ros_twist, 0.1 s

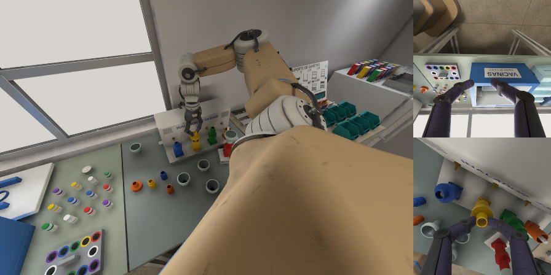R 347 -481 139, -1 1 -100, -20 -98 0, 15, tips 0 -17 145, 0 15 145. L 411 380 222, 36 -22 -91, 52 85 0, 30, tips 0 24 146, 0 -23 146. Base. Head -61 45. Camera 56 -71 611, 34 -61 -71, -88 -48 0

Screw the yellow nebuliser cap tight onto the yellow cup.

right_twist: {linear: {x: -0.001, y: -0.002, z: -0.014}, angular: {x: 0.00, y: 0.00, z: 0.00}}
right_gripper: {position: 0.000}
right_thumb: {thumb_x: 0.000, thumb_y: 0.000, thumb_z: 0.000}
right_index: {index_x: 0.000, index_y: 0.000, index_z: 0.000}
left_twist: {linear: {x: 0.000, y: 0.000, z: 0.000}, angular: {x: 0.00, y: 0.00, z: 0.00}}
left_gripper: {position: 0.030}
left_thumb: {thumb_x: 0.000, thumb_y: 0.000, thumb_z: 0.000}
left_index: {index_x: 0.000, index_y: 0.000, index_z: 0.000}
cmd_vel: {linear: {x: 0.000, y: 0.000}, angular: {z: 0.00}}
head: {pan: 0.00, tilt: 0.00}
